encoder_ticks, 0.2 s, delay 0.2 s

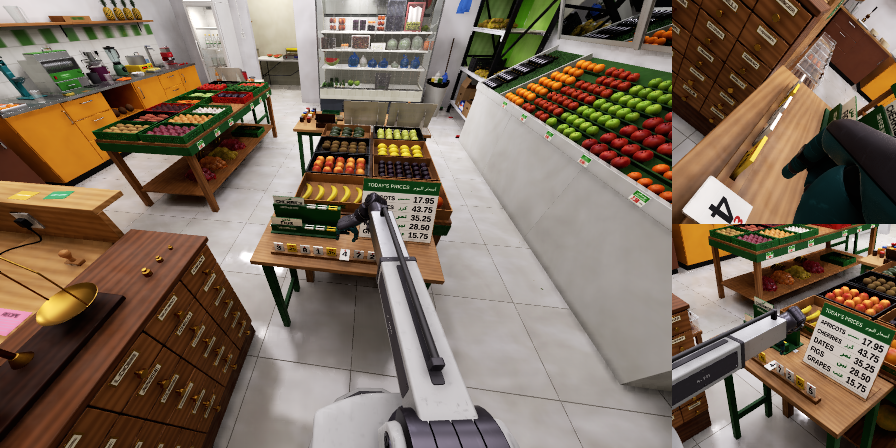R joints -2 86 202 37 -81 -86, 727 141 101, 0 0 -100, 11 99 0, 34, tips 15 11 122, 15 84 123, 7 37 87, -8 31 78, -18 32 70. Torso joints 653. Base. Camera 37 173 838, 73 1 -68, 2 -100 0
2021,3023,202,2468,1124,1074,34,15,11,122,15,84,123,7,37,87,-8,31,78,-18,32,70,653,0,0,2048

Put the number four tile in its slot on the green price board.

2026,2995,231,2482,1075,1103,34,15,11,122,15,84,123,7,37,87,-8,31,78,-18,33,71,653,0,0,2048
